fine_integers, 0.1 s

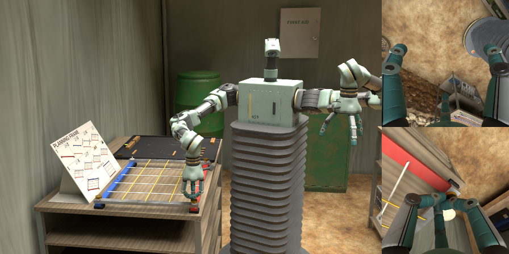R 605 -106 55, 0 0 -100, 85 53 0, 5, tips 0 -7 141, -10 3 132, -9 -12 137. L 382 416 328, 0 0 -100, 0 -100 0, 142, tips 0 82 147, 71 -41 147, -71 -41 147. Base. Camera 1869 639 743, -83 -49 -26, -51 86 -2
60494,-10622,5473,15204,27490,-22,522,0,-699,14074,-961,263,13199,-902,-1183,13699,38158,41602,32798,31407,6,-15,14210,0,8200,14657,7107,-4106,14653,-7107,-4104,14654,0,0,0

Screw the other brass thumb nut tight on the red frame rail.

60640,-10245,5517,15199,27499,-44,889,0,664,13292,-1115,-420,13055,1248,-970,12619,38219,41712,32724,31411,10,-32,14210,0,8201,14657,7108,-4107,14653,-7107,-4104,14654,10,11,0
